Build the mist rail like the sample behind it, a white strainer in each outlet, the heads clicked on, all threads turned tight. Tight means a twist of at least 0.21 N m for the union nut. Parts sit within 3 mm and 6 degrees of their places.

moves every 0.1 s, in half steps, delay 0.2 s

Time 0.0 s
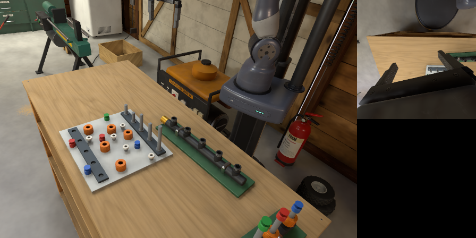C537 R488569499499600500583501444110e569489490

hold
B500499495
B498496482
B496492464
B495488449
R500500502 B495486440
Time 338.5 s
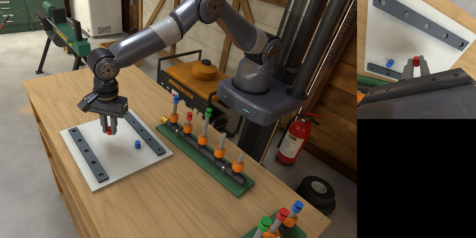C537 R459626399499600500402499519018e522531444

R597456485500496500500
R601458484500496500500
R601460484
R601464484500496498500
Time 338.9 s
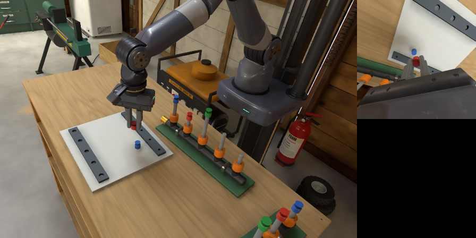C537 R481616396499600500401499516018e536516444

R603466484
R603468484500496500500
R603468484500496500500
R603472484
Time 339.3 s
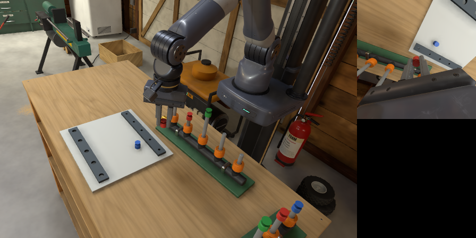C537 R503609392499600500401499513018e550506446

R603476484500496498500
R603480484
R601484484500496498500
R587492486
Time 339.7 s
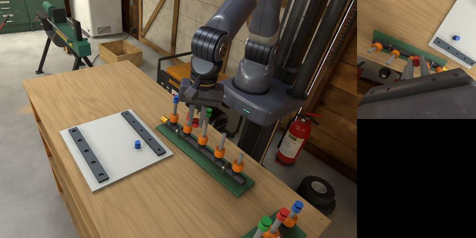C537 R526604388500600500401499511018e563499448

R566500489500498500500
R541508496
R518510499
R506506501
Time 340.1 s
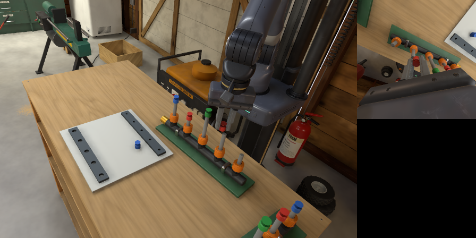C537 R541603385499600500400499509018e569498449

hold
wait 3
R497500504
hold
hold
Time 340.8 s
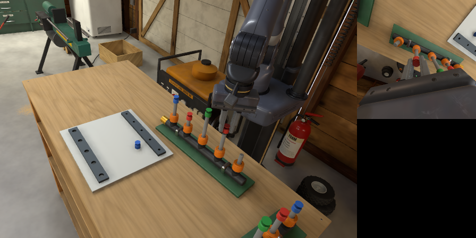C537 R541604385500600500400500509018e569498448

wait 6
R500502502
R500506502
R502510502
R502510502
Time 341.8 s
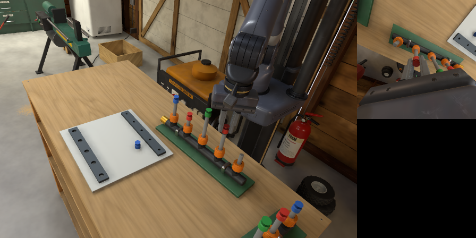C537 R541605385500600500400500509018e569498448

R500510502
R500510502
hold
hold
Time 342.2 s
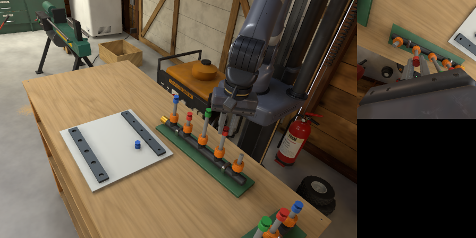C537 R541607385500600500400500509018e569498447

R500516502
R499524504
R499530504
R499530504
hold
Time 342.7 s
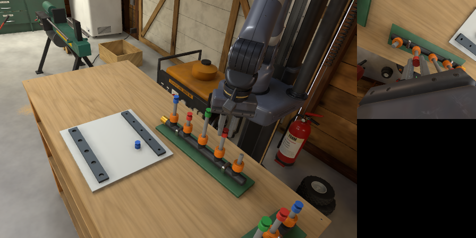C537 R541608385500600500400500509018e568499446

hold
R499518504
R499512504
hold
hold
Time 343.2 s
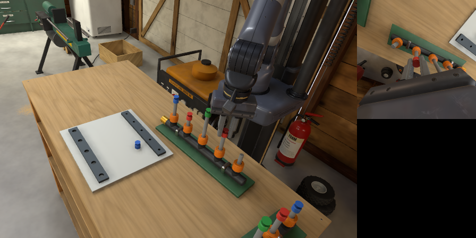C537 R541609385500600500400500509018e568499446

R499504504
R499498504
hold
hold
R499496504500500500514
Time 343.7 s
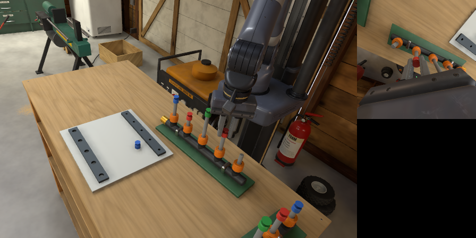C537 R541609385500600500400500509018e568499446

hold
hold
hold
R500496500
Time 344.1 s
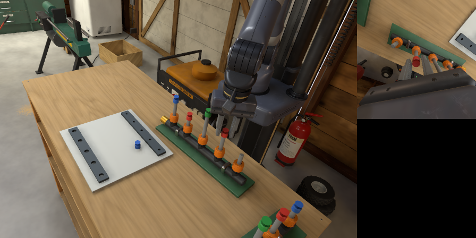C537 R541609385500600500400500509032e568499447

R500482500
R498464502500496500500
R483446506500482500500
R464438509500466500503
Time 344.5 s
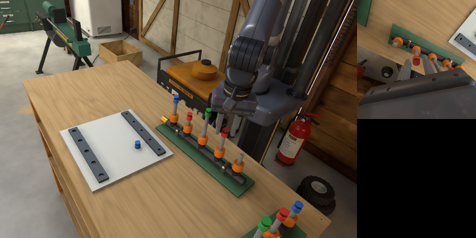C537 R541605385500600500400500508032e569498448

R438446514500454500500
R415464517500450498500
R401484519500446498500
R398502520500446500500
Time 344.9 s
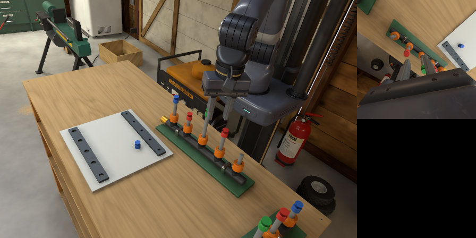C537 R529594387500600500403500477035e566497452

R400518521498446500500
R404532519498446500500
R408544520500446502500
R415552518500446502500
